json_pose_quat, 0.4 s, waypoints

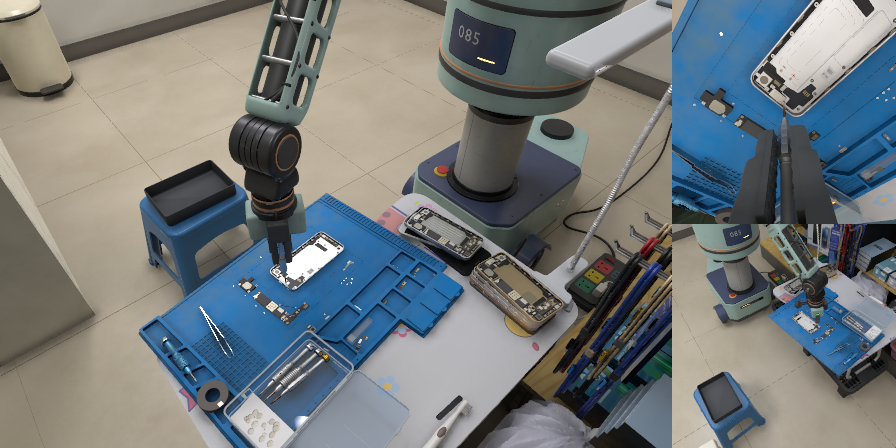R 706 76 480, 5 8 -100, -88 48 0, 10. Camera 945 521 1083, -44 -55 -71, -77 63 -1
{"arm": {"position": [0.706, 0.076, 0.480], "rotation": [0.042, -0.511, 0.858, 0.025], "gripper": 0.010}}

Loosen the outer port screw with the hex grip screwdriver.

{"arm": {"position": [0.706, 0.075, 0.477], "rotation": [0.039, -0.601, 0.798, 0.029], "gripper": 0.000}}
